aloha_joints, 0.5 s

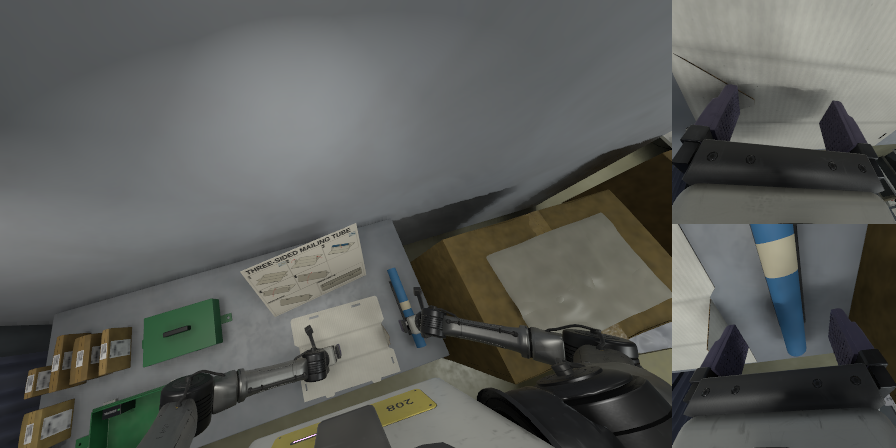R joints -14 50 -58 104 13 -55 61, 117 -295 88, 0 -1 -100, 1 -100 1, 94. L joints 15 23 -104 86 10 -51 98, 98 59 29, 0 -16 -99, -1 -99 16, 94. Torso joints 675. Base. Camera 215 -15 999, 36 -10 -93, -27 -96 0
[0.267, 0.401, -1.814, 1.495, 0.166, -0.893, 1.707, 1.00, -0.248, 0.876, -1.005, 1.817, 0.230, -0.952, 1.071, 1.00, 0.675, 0.000, 0.000, 0.000]

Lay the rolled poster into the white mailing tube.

[0.264, 0.403, -1.813, 1.481, 0.158, -0.863, 1.707, 1.00, -0.166, 0.856, -1.003, 1.761, 0.320, -0.957, 0.987, 1.00, 0.675, 0.000, 0.000, 0.000]
